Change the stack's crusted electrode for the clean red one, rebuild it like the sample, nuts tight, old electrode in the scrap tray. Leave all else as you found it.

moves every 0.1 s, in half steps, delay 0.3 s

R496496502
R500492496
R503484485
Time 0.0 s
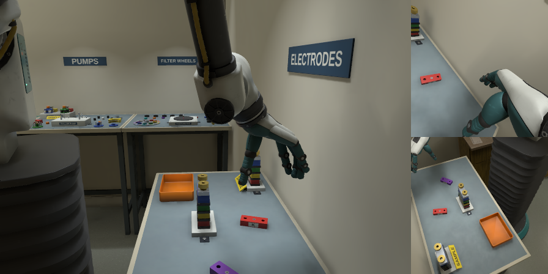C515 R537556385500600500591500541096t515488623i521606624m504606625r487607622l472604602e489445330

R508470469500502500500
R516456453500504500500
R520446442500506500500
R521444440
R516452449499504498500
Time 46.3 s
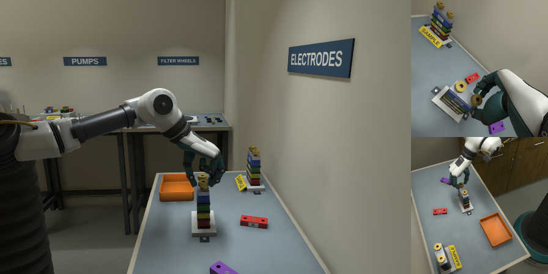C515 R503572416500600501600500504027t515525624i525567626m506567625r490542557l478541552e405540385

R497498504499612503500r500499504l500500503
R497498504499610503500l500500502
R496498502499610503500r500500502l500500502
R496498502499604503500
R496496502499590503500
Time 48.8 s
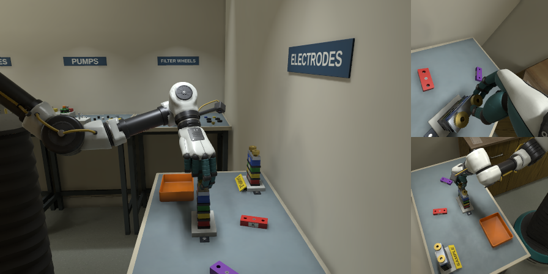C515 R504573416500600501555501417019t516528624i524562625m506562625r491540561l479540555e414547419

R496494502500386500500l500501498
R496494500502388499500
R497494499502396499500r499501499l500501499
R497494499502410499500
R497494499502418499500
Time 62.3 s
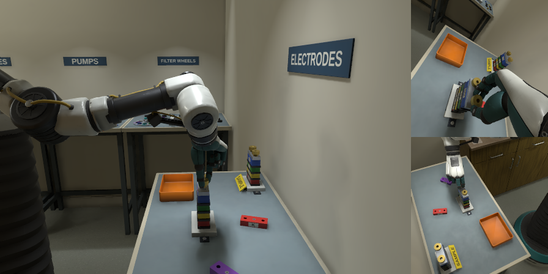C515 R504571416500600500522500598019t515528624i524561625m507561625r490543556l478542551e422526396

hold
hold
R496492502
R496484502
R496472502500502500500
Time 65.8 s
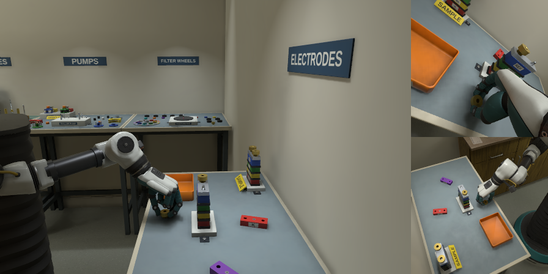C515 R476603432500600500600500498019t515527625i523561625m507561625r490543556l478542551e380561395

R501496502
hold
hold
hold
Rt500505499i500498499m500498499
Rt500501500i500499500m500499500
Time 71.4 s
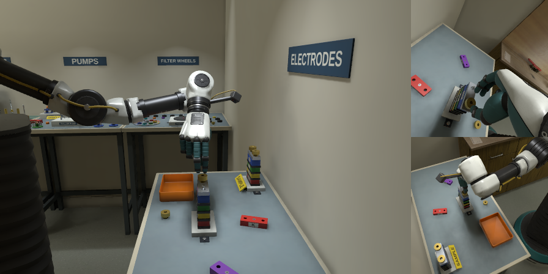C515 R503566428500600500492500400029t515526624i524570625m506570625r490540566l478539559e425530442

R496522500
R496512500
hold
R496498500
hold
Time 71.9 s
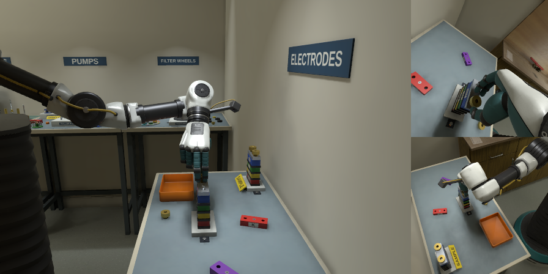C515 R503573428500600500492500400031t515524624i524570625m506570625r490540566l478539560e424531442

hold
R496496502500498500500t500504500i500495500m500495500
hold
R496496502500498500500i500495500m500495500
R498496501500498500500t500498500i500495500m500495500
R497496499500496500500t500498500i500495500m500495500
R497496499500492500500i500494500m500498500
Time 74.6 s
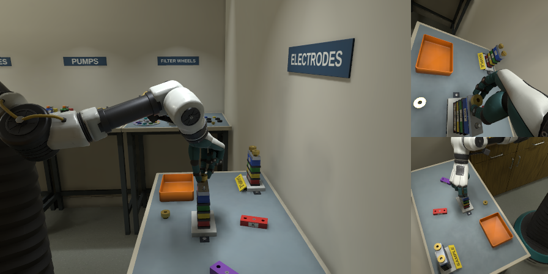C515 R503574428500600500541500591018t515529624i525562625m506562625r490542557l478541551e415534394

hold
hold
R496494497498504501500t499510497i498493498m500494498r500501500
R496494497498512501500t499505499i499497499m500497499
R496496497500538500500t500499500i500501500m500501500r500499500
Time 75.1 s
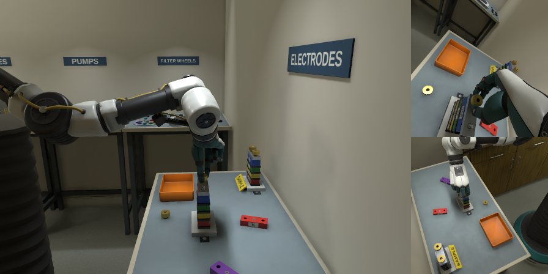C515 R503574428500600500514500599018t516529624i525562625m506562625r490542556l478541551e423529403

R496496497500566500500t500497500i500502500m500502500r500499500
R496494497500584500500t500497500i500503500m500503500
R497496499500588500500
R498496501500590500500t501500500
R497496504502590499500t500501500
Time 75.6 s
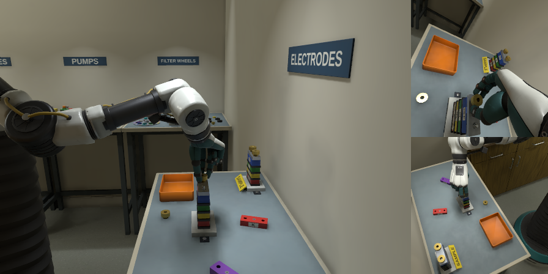C515 R503573428500600499551501586024t515526624i525565625m506565625r490542556l478541551e414535392

R497496504502594499500t500501500
R497498504500600500500
R499498503500606500500
R499498503500612500500i500502500m500501500r500500501l500500501
R498498501498612501500
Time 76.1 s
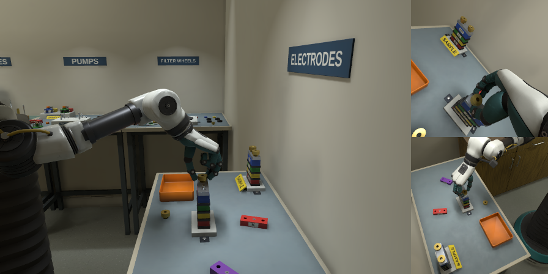C515 R503573428500600500598500521025t516526624i525566625m506566625r490542556l478541551e406545394

R498498501499612503500t500499500m500502500r500498503l501498503
R498498501499612503500r500499506l501497503
R496498502498610501500l501498503
R497498504498608501500
R496496502499596503500l500500501
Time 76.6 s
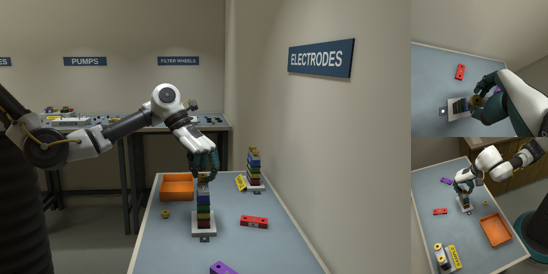C515 R503573428500600501578500438027t516526624i525568625m506567625r490541559l479540553e409551417

R496494502499586503500l500500501
R494496501498568501500i499500500r500500502l500501503
R494496501500540500500l500500502
hold
Rr500500501l500500501
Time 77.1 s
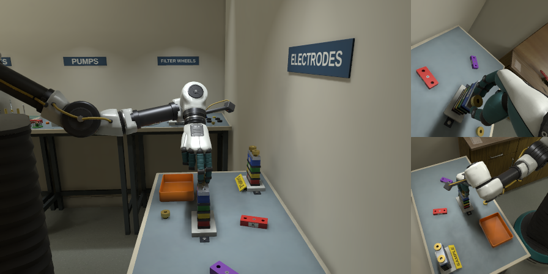C515 R503573428500600500499500400028t515525624i524568625m506568625r490541563l479539557e423533441

hold
Rt500502500i500497500m500497500r500500501l501500502
Rt500503500i500495500m500496500
R496496502500498500500m500496500
Rt500498500i500495500m501496500
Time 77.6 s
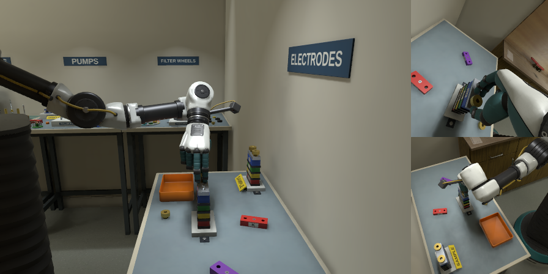C515 R503573428500600500493500400027t515525624i524567625m506567625r490541565l479539559e424531442

R497496499500496500500i500495500m501496500
Ri500500499m500498500
R496496502500496500500t500506499i499498499m500499499l500500499
R497496504499476498500t500512498i499496498m499497498r500500497l500500498
R496496502499450498500t501517496i499493498m500494497l501500497
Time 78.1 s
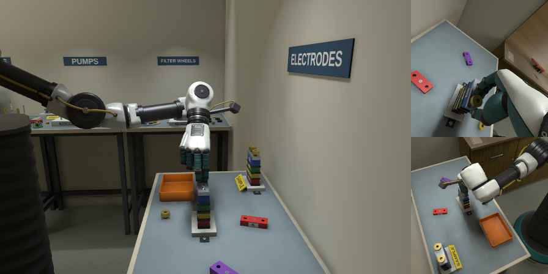C515 R503573428499600500495500400022t515524624i524561626m507562625r490541566l479539560e424532442

R497496499500422500500t501513497i499492498m500493497r500500497
R497494499500406500500t501513497i499491498r500500497l501500497
R497494499500394500500
R496494500500390500500r500500497l500500498
R496496502500388500500r499500497l500500498
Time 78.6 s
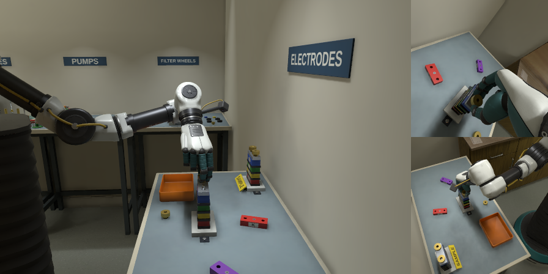C515 R503573428500600500543500410019t515528624i524561625m506562625r490541562l480539556e416545432

R496496502502388499500
R496494500502388499500r500501497l500501498
R496494500502388499500
R496494500500394500500
R496494500500402500500i498491497r499501499l500501499
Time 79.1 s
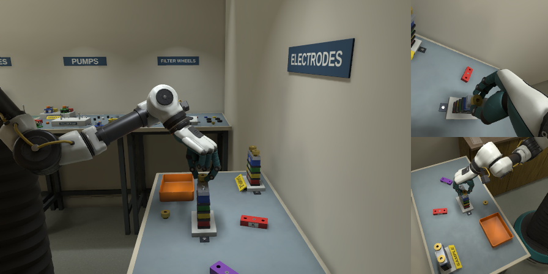C515 R503573428500600500599500486018t516529624i524562626m507562625r490541558l479539553e406550404

R496496500503406501500
R497494499503410501500
R496494497501414502500r500501499l500501499
R496496497501416502500
R498496496501416502500
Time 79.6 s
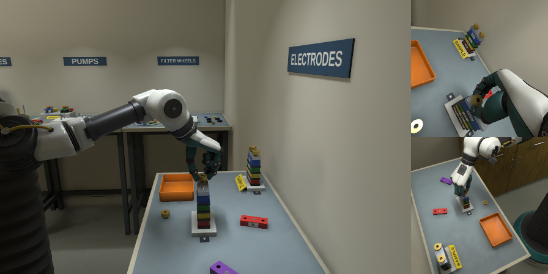C515 R503573428500600499574500568018t515529624i524562626m506562625r490542557l478541552e410538389

R496494497501422502500
R495494498500448500500
hold
Rt499507498i499492497m500496499r500501500
Rt499509497m500495498
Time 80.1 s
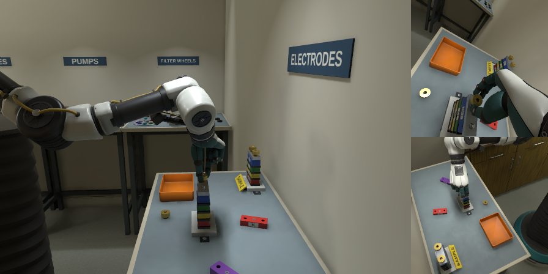C515 R503573428500600500517500599018t516529624i524562626m506562625r490543556l478542551e422530402

Rt500511497i498491497m499494498
R496496500500500500500m499493497
Ri498490497
hold
Rm500494498
Rt501507498i499494498m500496499
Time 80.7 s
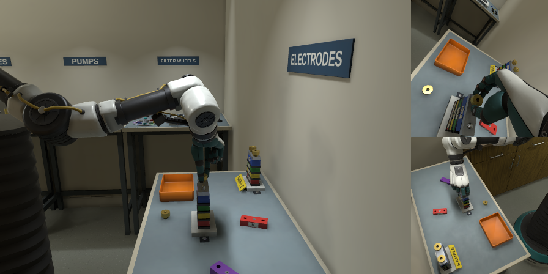C515 R503573428501600500514500599018t515529624i524562625m506562625r490543556l478542551e423530403

R497494499501504502500t500501500i500499500m500499500
R496494497501518502500t500498500i500502500m500502500
R498496496498548501500t500497500i500504500m500504500
R496496497498572501500t500497500
R496496500500584500500t500499500
R495494503502586499500
R496496505502590499500
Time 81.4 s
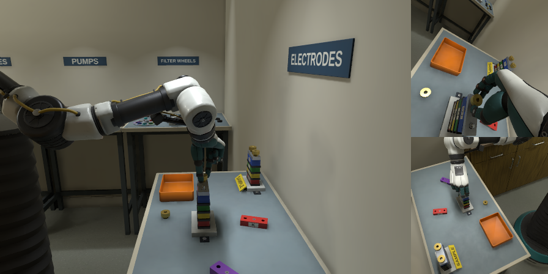C515 R503573428500600499536501593024t515526624i524566626m506565625r490543556l478542551e417534395

R497496504502592499500i499499500
R499498503502596499500
R499498503500602500500
R499498503500608500500i500502500m500501500r500499502l500499501
R499498503500610500500
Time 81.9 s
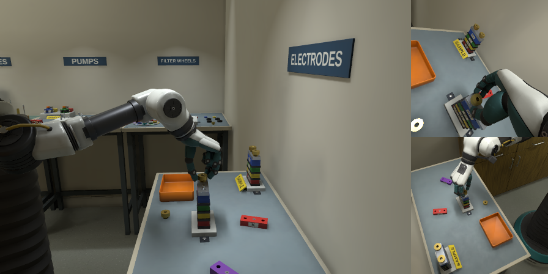C515 R503573428500600500591500541026t515526624i524567626m506567625r490543556l478542551e407543391

R498500501499610503500m500501500r500500503l500499501
R496498502499610503500r500500504l501499505
R496498502499612503500r500500504l501499504
R496498502498612501500r500499502
R496498502499606503500r500500502l500500502
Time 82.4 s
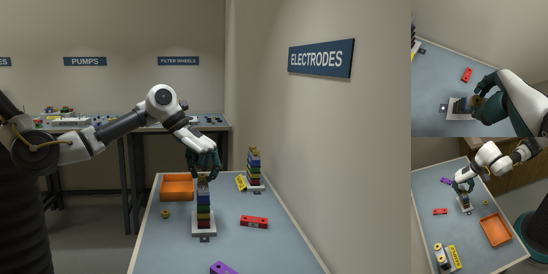C515 R503573428500600501586500449027t515526624i523568626m506568625r490543559l478540552e409551419

R496496502499592503500r500499502
R496496502499584503500l500500502
R494496501498560501500m500501500
R494494501500530500500r500499501
Rl501500501
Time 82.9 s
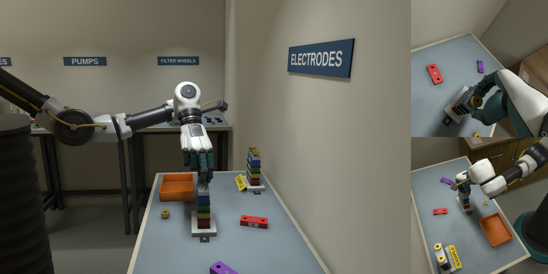C515 R503573428500600500513500401028t515525624i523568626m506568625r490542563l478540557e422536440

Rr500499501
Rr500500501
Rt500504500i500494500m500495500r500500502l500500501
R496496502500498500500t500499500
Ri500494500m500495500
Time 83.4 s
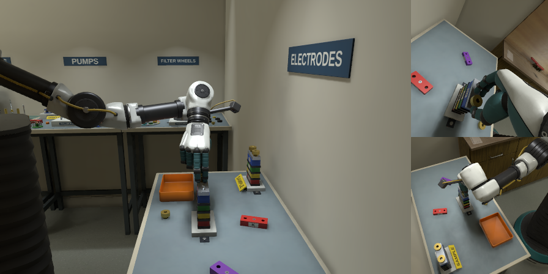C515 R503573428500600500493500400028t515525624i523568626m506569625r490540565l479539559e424531442

R497498499500498500500t500498500i500494500m501495500
R497496499500498500500i500499499m501495500
R496496502500496500500i500498499m500499500
R496496502500490500500t501507499i499496498m500498498r500500499l500500499
R497496504500468500500t501513497i499493498m499496497r500500497l500500497
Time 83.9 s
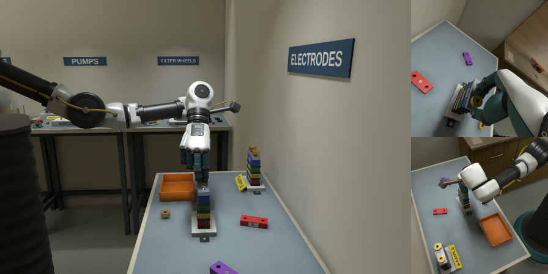C515 R503573428500600500494500400022t515525624i524561626m506562626r490540566l479539559e424531442

R496496502499442498500t501508498i499494498m500497498l501500497
R496496502499418498500t500508498i499493498m500496498r500500497
R496496500500402500500m500495498r500500497l501501498
R496494500500392500500l500500498
R496494502500388500500t499510498i499492498r500500497l500500498
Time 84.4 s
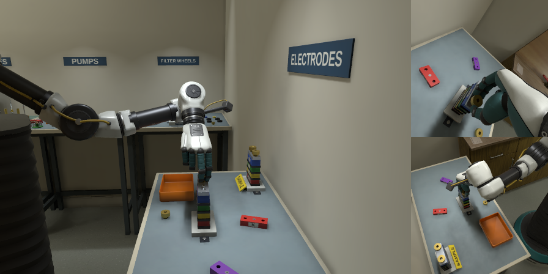C515 R503573428500600500531500405019t516527624i524561625m506562625r490540563l479539557e417543435

R496494502500388500500t499511497i499491497m500495498r500500497l500500498
R496494502502388499500t499513497i498490497m500494498l500501498
R496496502502388499500r500501497l500501498
R496494500502390499500t499512497l500501498
R496494500500396500500
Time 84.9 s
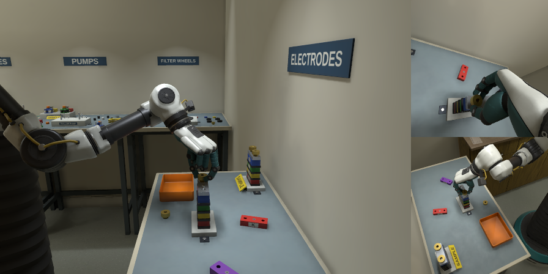C515 R503573428500600499596500473018t516528624i524561625m506561625r490540559l479540553e407551409

R496496500501404502500r499501499l500501499
R496496500503408501500
R496496497503412501500
R496496497501414502500r500502499
R496496497501416502500
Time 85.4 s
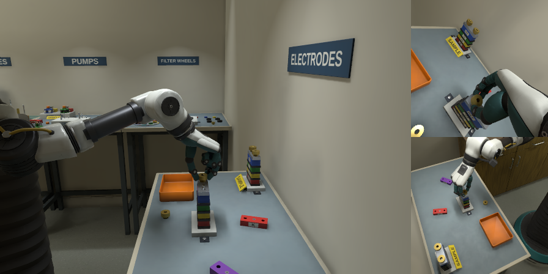C515 R503573428500600499581500559018t515528624i524562626m506562625r490542556l478542551e409539389

R498496496500416500500
R496496497500430500500
R495496498501460502500
R495496498501486502500
hold
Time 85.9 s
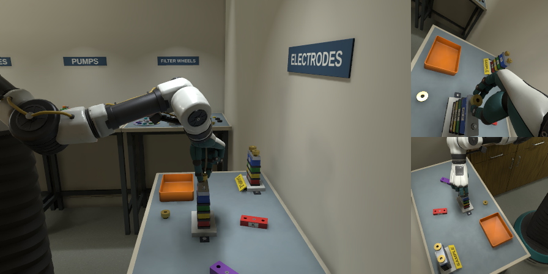C515 R503573428501600500521500598018t516528624i524562626m506561625r490543556l478542551e421531401

hold
R496496497498502501500t500507498i499494498m500496498
R496496497498510501500t500501500i500499500m500499500
R496496497498538501500t500498500i500502500m500502500
R495496496500566500500t500496500i500504500m500504500
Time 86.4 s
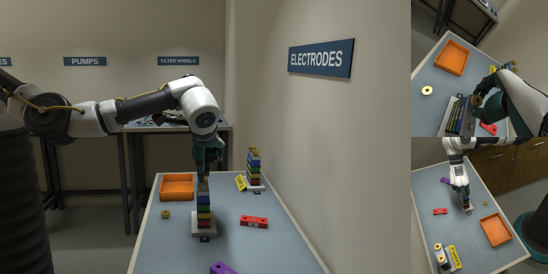C515 R503573428500600501515499599018t515528624i524562626m506561625r490543556l478542551e423529403

R495496496500584500500
R496496500502588499500t500499500
R497496504502590499500t500501500
R497496504500590500500
R497496504501594502500
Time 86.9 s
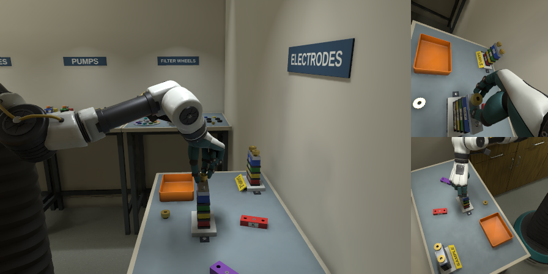C515 R503573427500600499564501577027t515524624i524567626m506566625r490543556l478542551e412536390

R497498504500602500500t500501500
R499498503500608500500i500502500m500502500r500499501l500499501
R499498503500610500500r500499502
R498498501500610500500r500497503l500500503
R496498502498612501500t499499500r500498506l501499503
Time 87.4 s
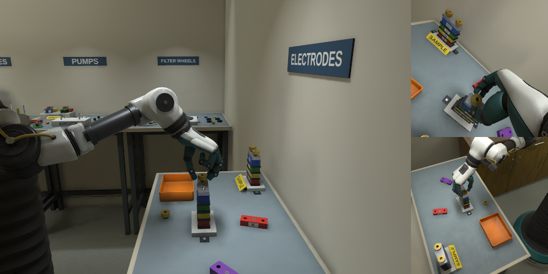C515 R503573428500600500600500501026t516526624i524567626m506566625r490543556l478542551e406548399

R496498502498612501500r500500504l500499502
R497498504499610503500r500500504l500500502
R498498501499608503500l500500502
R496496502499598503500r500500502
R496496502498588501500r500500502l500500502
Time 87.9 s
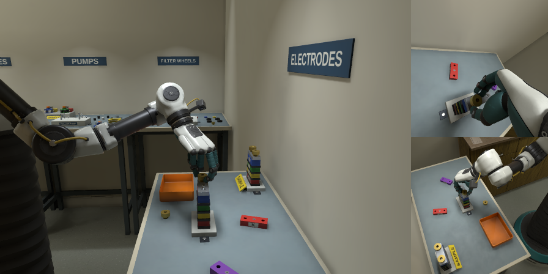C515 R503573428501600501557500418028t515525624i524568626m506568625r490541562l478540555e413548428

R496496500498568501500
R494494501500538500500r500500502l500500502
R494494501500512500500l501499502
Rl501500501
Rr500499500l501499501
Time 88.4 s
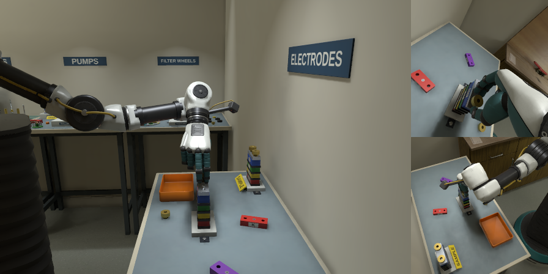C515 R503573428500600500494500400028t515525624i524569626m506568625r490541565l478540558e424532442

Rt500502500i500495499m500497500
Rt500504500i500493499m500495500
R497498499500498500500m500495500
Rt500503500i499496500m500495500
R497496499500498500500t500498500i499501500m500498500
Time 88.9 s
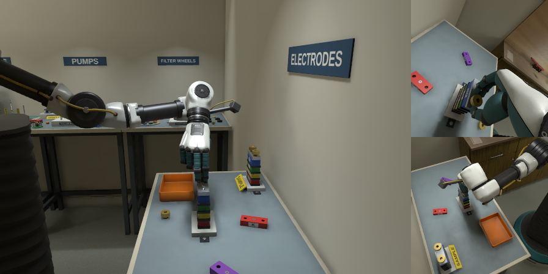C515 R503573428500600500493500400023t515527624i524564625m506565625r490540566l479539559e424531442

R496496500500498500500t501505499i499499500m500499499
R496496500500496500500t501511498i499496499m500496498r500500498l500500498
R496496500500476500500t501512497r500500497
R497496499500450500500i500495498m500495498r500500497l501500497
R497496499500424500500t501511497i500494498r500500497
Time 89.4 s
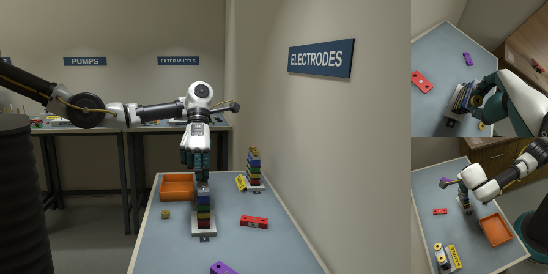C515 R503573428500600500495500400020t515528624i523562625m506562625r490540565l479539559e424532442

R497496499500404500500t501513497i499493498m499494498r500500497l501501498
R497496499501394497500t501515496m499493498r500500497l500500498
R497494499501390497500t500516496i499493498r500500497l500500498
R497494499500388500500r500500497l500500498
R498496501500388500500l500501498
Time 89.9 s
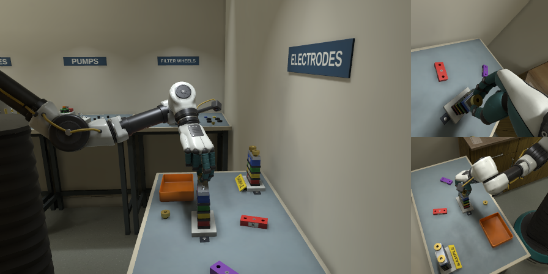C515 R503573428500600500559500420018t516528624i524562625m506561625r490540561l479540555e413548428

R498496501500388500500r500501498l500501498
R496494500502388499500
R496494500502394499500
R497496499502402499500i498491497r499501499l500501499
R497496499503408501500t499513496
